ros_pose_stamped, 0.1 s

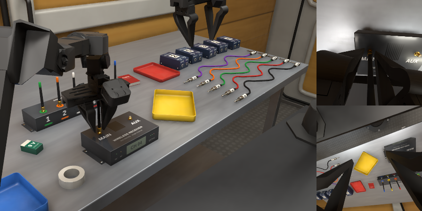R 275 -112 1119, -5 -7 -100, 2 100 -7, 66. L 390 87 909, -4 -1 -100, -12 -99 1, 21. Camera -161 445 1305, 63 -63 -46, -69 -72 5
right_pose: {position: {x: 0.2753, y: -0.1115, z: 1.1192}, orientation: {x: -0.011, y: -0.999, z: 0.035, w: 0.026}}
right_gripper: {position: 0.0660}
left_pose: {position: {x: 0.3903, y: 0.0868, z: 0.9091}, orientation: {x: 0.998, y: -0.059, z: -0.019, w: 0.005}}
left_gripper: {position: 0.0215}

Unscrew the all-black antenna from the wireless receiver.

right_pose: {position: {x: 0.2753, y: -0.1115, z: 1.1193}, orientation: {x: -0.011, y: -0.999, z: 0.034, w: 0.026}}
left_pose: {position: {x: 0.3901, y: 0.0859, z: 0.9091}, orientation: {x: 0.998, y: -0.062, z: -0.019, w: 0.006}}
left_gripper: {position: 0.0074}
